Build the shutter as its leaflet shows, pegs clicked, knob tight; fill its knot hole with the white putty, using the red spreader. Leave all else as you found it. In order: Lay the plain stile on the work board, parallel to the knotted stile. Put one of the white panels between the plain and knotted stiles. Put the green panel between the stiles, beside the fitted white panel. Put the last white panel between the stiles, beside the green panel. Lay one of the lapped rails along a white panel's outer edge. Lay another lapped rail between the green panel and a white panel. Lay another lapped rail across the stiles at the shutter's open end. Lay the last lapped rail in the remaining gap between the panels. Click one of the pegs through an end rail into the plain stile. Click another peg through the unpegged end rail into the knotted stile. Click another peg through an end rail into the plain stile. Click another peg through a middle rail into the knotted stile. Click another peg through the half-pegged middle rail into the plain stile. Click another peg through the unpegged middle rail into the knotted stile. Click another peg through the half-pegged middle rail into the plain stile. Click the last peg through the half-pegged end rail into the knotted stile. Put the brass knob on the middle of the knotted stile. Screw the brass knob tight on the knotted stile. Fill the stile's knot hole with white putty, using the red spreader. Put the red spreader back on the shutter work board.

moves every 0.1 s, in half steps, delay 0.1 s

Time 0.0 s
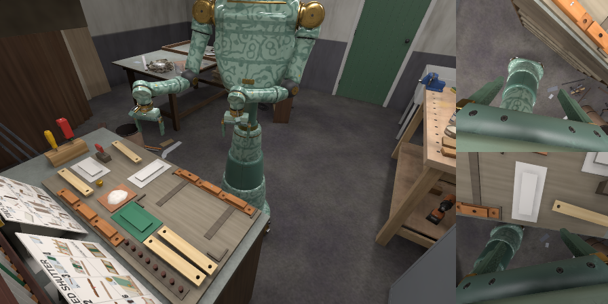C537 R406654492500600501402500520110e450603548 L511657490500600501402500520110e577605520

hold
Le509496482
Le521490453
L500498500e527482434
L500498500e525476427
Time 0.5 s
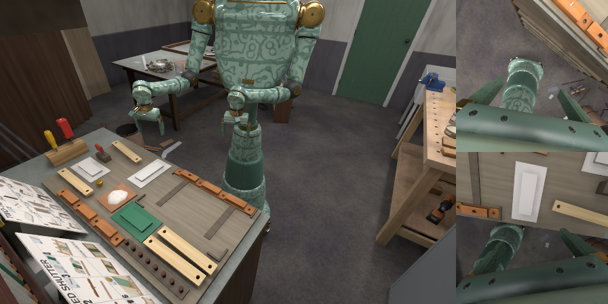C537 R406654492500600501402500520110e450603548 L511657490500600500402500520110e580603512

Le520470426
R501498502 Le515464428
Le509460432
L502494499e506462441
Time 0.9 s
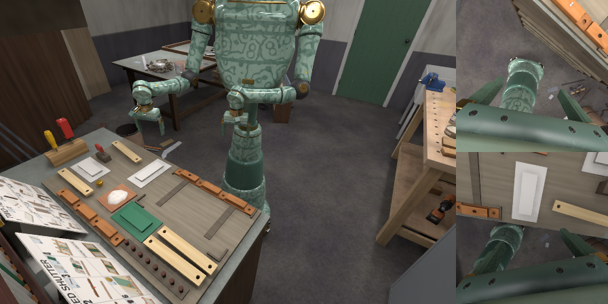C537 R406653492500600501402500520110e450603548 L511657490500600500402500520110e583597500

L500480500e505474463
L502458499
L502428499500498500500
L504404494500494500500
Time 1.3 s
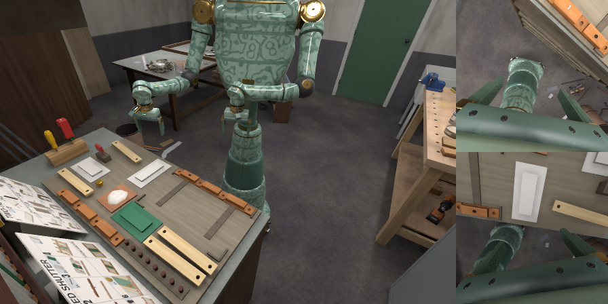C537 R406653492500600501402500520110e450603548 L512648489500600500402500520110e584590489

L508388487500490500500
L513382481502486499500
L522378476502484499500
L533382472500484500500
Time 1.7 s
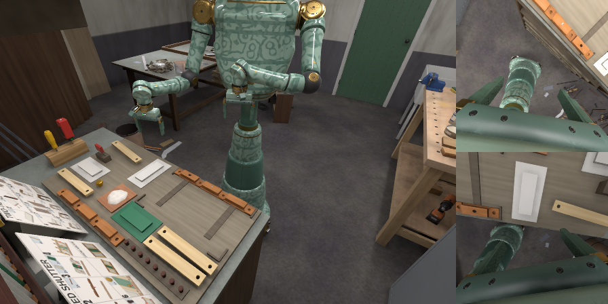C537 R406654492500600501402500520110e450603548 L514625486499600501401499511110e586582481

L546388468500482500500
L562396465502482499500e554412453
L578410462502482499500e572426470
L593422462501482497500e587430482
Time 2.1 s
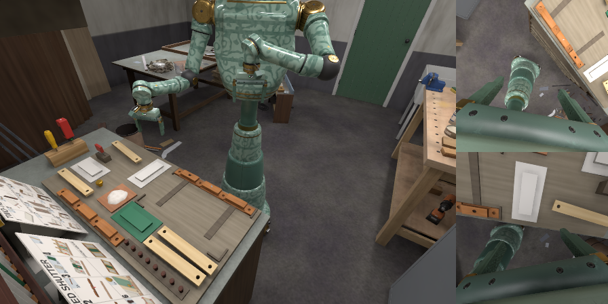C537 R406654492500600501402500520110e450603548 L528600477499600500400499496110e599560467

L603438462501482497500e602440498
L610446464500482500500e608450516
L613452472500482500500e610456529
L616454475501482497500e610456540
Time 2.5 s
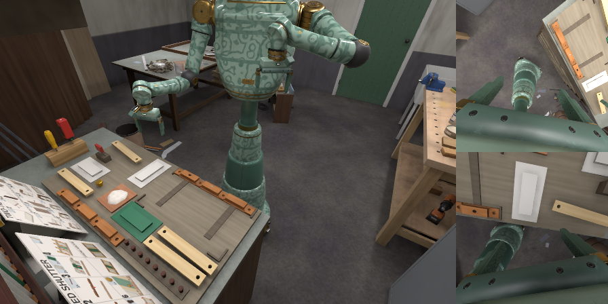C537 R406654492500600501402500520110e450603548 L548588470499600500401499485110e616551468

L617454479501482497500e603456551
L619454485499484498500e605456565
L620456488500484500500e599460577
L620456493502484499500e588464583
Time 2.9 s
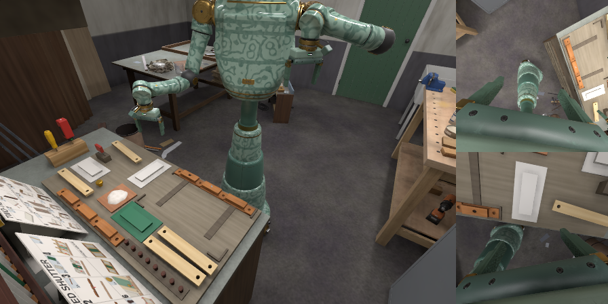C537 R406654492500600501402500520110e450603548 L574579466499600500404499472110e640542479

L620456495501484497500
L620456495499484498500
L621456497499482498500
L621456499501482497500
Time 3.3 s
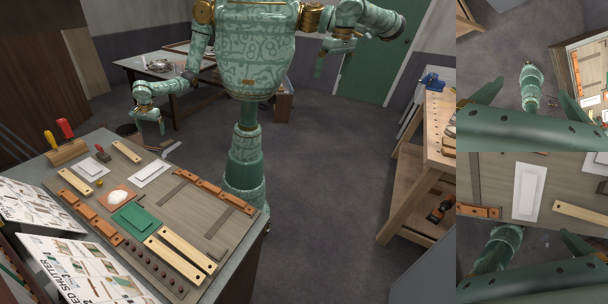C537 R406653492500600501402500520110e450604548 L600569464499600500408499460110e658534498

L623458498502484499500
L622458494500486500500
L622458492499486498500
L616462490499488498500
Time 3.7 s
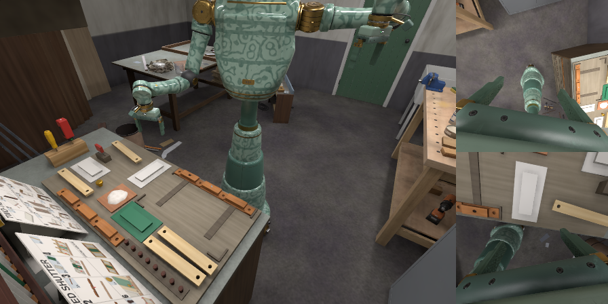C537 R406653492500600501402500520110e450604548 L626560463498600500414499450110e667528517

L608470488499492498500
L591480488
L564494490
L536504495
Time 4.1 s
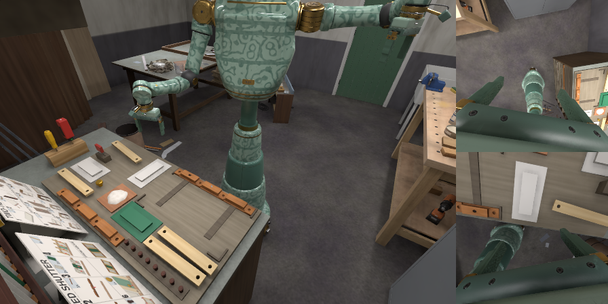C537 R406653492500600501402500520110e450604548 L647554460498600500416499446110e668526524

L514504498
hold
hold
hold
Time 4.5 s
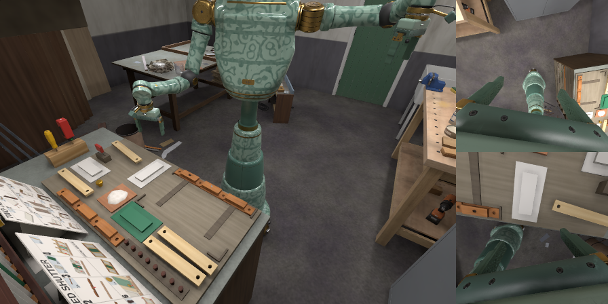C537 R406653492500600501402500520110e450604548 L650555459499600500416499446110e668526525

Re520498483
Re543498465
R499500498e552498454
Re552494447
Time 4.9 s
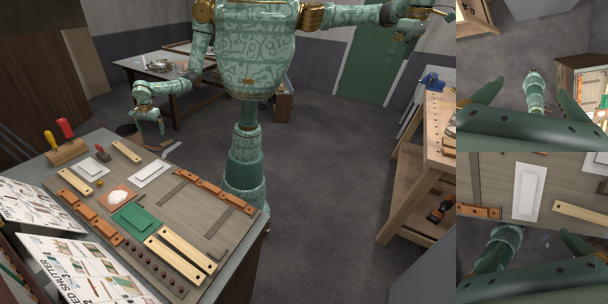C537 R406653492500600501402500520110e455603544 L650555459499600500416499446110e668525525

R499498498e551488444
Re549482442
Re546478441
Re541470438
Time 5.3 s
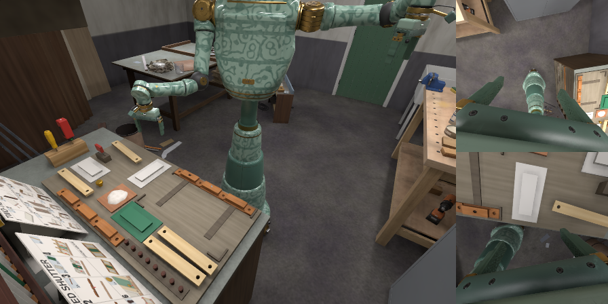C537 R406654492501600500402501520110e465601532 L650555459499600500416499446110e668525525

R500492500e531470448
R500480500e519480469
R498460501
R499434503
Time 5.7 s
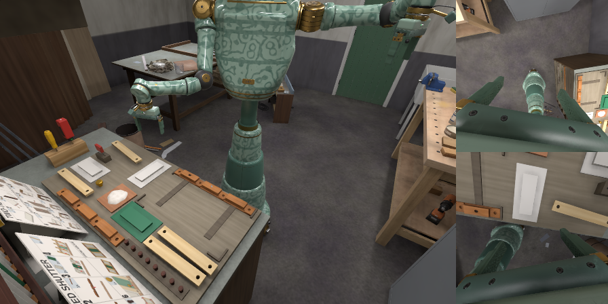C537 R406649492500600501402500520110e472595521 L650555459499600500416499446110e668525525

R501412502
R500400500
R499394498500500500500
R498392501e509440432
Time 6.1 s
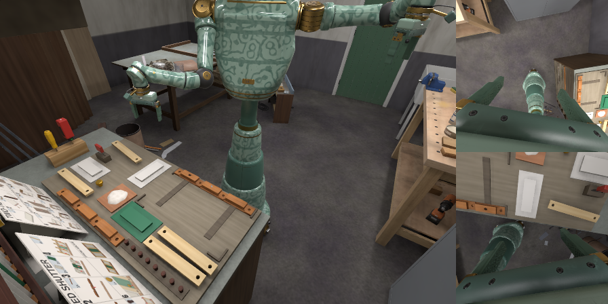C537 R406628492500600500402500520110e473590514 L650555459499600500416499446110e668525525

R499392503e512420420
R501390502
R500392500
R498396501
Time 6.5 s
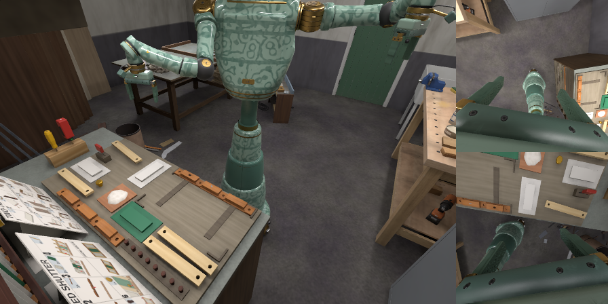C537 R406604492500600500402500520110e475571498 L650555459499600500416499446110e668525525

R499410503
R499436503
R498464501
R498486501
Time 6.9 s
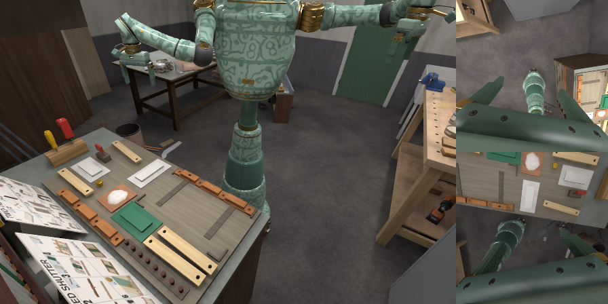C537 R406591492500600500402500520110e475559491 L650555459499600500416499446110e668525525

hold
hold
hold
B503499498
B508498496
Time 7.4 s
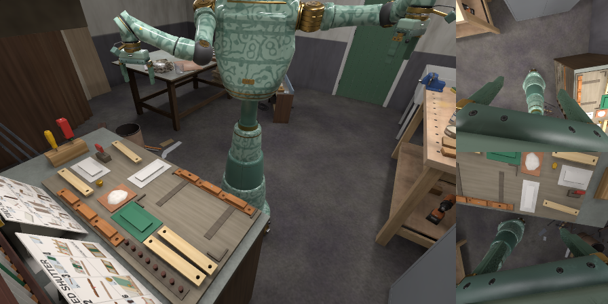C537 R406590492500600501402500520110e474558491 L650555459499600500416499446110e668525525

R499500498 B513497494
B517496492
B521494490
B524494489
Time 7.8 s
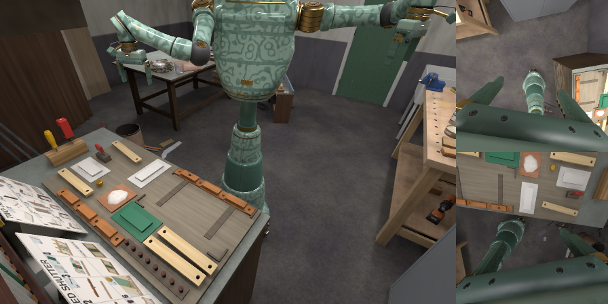C537 R403590489500600501402500522110e471558487 L646555453499600500415499447110e665525518

B526493488
B527493486
B528492486
B529492486
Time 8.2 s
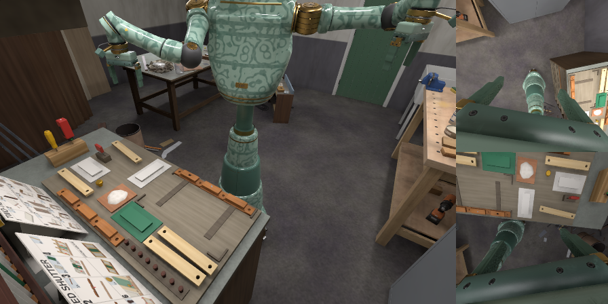C537 R395590484500600501403500525110e463558479 L637555438499600500413499450110e658525503

B529492486
B527493487
B524494488
B522495489
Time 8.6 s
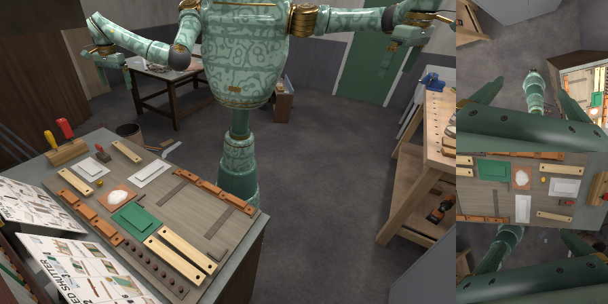C537 R386590478501600501404500529110e454558471 L625555422499600500411499454110e650525486

B518495491
B514496493
B510497495
B506499497
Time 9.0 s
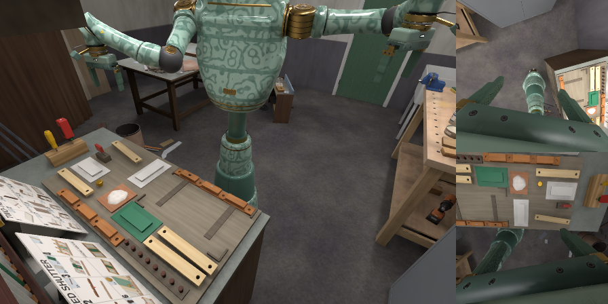C537 R380590474501600501405500532110e448558465 L618555412499600500410499457110e644525475

hold
hold
hold
hold
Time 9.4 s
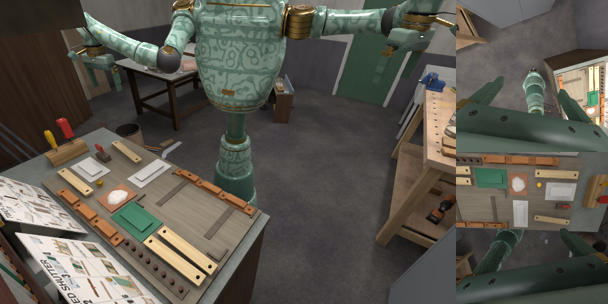C537 R379590474500600501405500533110e447558464 L617555410499600500410499457110e643525473

hold
hold
hold
hold
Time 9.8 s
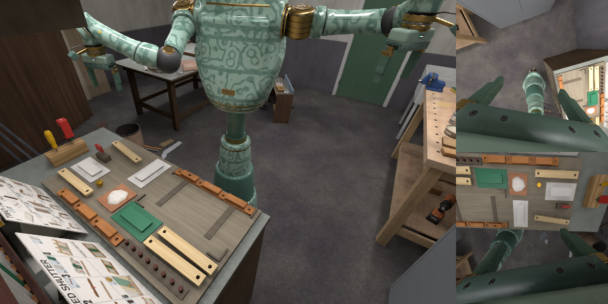C537 R379590474501600501405500533110e447558464 L616555410499600500410499457110e643525473

hold
R500502500 L500502500
R498508501e500510500 L498508501e501504502
R498516501e500516500 L500514500e501508504
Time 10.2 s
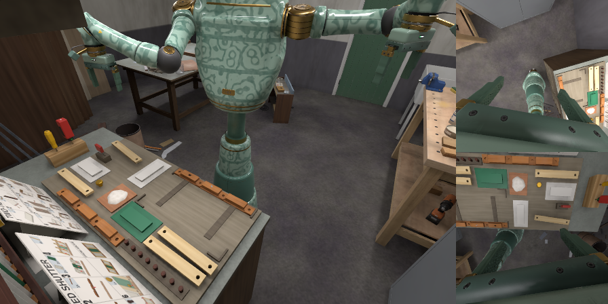C537 R379590474500600501405500533110e447558464 L617555410499600500410499457110e643525473

R501522502e500522500 L501520502e501514502
R502526499e500528500 L501526502e501520502
R500532500e500534500 L501534502e499524504
R498538501e500540500 L500540500e499526504
